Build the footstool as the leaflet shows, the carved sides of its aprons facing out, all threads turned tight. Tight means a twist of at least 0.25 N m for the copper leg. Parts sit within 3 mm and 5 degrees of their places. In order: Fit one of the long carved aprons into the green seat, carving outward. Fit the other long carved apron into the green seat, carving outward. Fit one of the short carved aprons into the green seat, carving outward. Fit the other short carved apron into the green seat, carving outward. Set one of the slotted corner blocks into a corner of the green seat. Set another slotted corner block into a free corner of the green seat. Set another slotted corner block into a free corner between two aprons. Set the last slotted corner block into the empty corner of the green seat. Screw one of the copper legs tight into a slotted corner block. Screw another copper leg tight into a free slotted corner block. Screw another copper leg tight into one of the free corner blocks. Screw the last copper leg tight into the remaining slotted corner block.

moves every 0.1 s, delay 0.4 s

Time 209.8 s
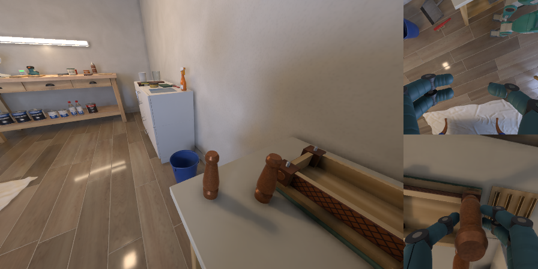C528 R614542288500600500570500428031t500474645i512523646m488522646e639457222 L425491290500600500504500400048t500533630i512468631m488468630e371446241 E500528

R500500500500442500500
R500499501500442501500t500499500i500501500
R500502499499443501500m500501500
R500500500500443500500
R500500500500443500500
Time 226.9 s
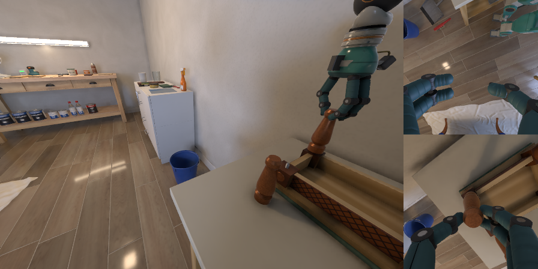C528 R586531338501600498500498400021t500482645i512522646m488520646e612472269 L425492290500600500504500400048t500533630i512468631m488468630e371447241 E500528

R500502500500525499500
R501502501501541499500
R501502500501554498500e500499501
R501502500500560498500
R501502500501561498500
R501502500501561498500
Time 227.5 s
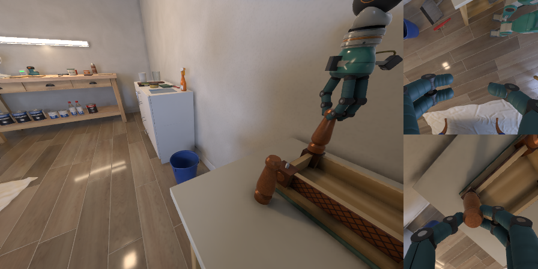C528 R586531338501600497476498403021t500482645i512522646m488520646e612472269 L425492290500600500504500400048t500533630i512468631m488468630e371447241 E500528

R501501499501562498500e501499499
R501501499501561498500
R501501499501561498500
R501501499501561498500
R500501499500560497500e500499500
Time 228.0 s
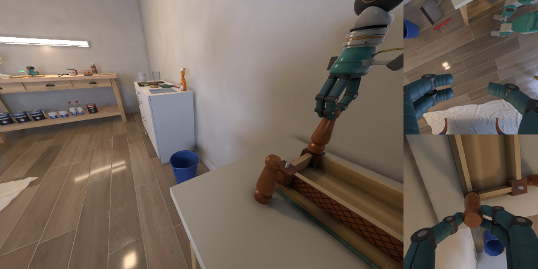C528 R587531337501600497403500477021t500482645i512521646m488519646e612472269 L425492290500600500504500400048t500533630i512468631m488468630e371447241 E500528

R500501499500560497500
R500501499500561498500
R499501499501561498500
R499501499501561497500e500499499
R499500499500561498500
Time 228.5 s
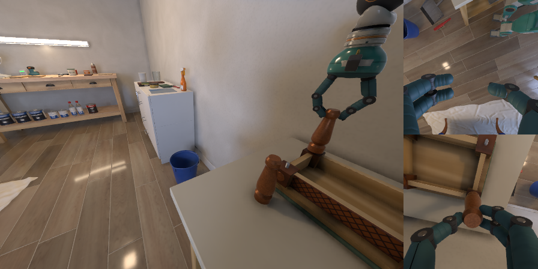C528 R587531337501600496437503577021t500481645i512521646m488519645e613472268 L425492290500600500504500400048t500533630i512468631m488468630e371447241 E500528

R498500499500561498500
R498500500501561498500
R498500500501560498500e499499501
R498500501501561498500
R498500501500561498500
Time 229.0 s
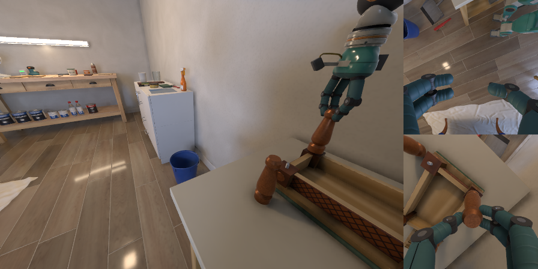C528 R586531336500600497543503590021t500481645i512521645m488519645e613472268 L425492290500600500504500400048t500533630i512468631m488468630e371447240 E500528

R499500501500561498500
R499500502501560498500e499499502
R499500502501561497500
R499500502501556498500
R500500501500536499500
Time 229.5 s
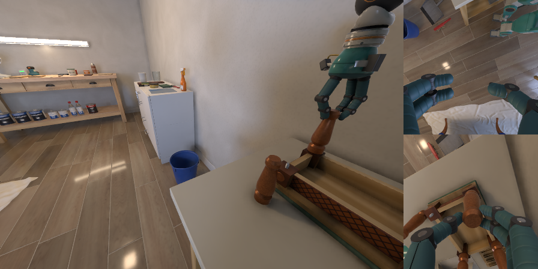C528 R585531336500600497600500502021t500482645i512521646m488519646e613473268 L425492290499600500504500400048t500533630i512468631m488468630e371447240 E500528

hold
hold
R499500500500500499500
hold
hold
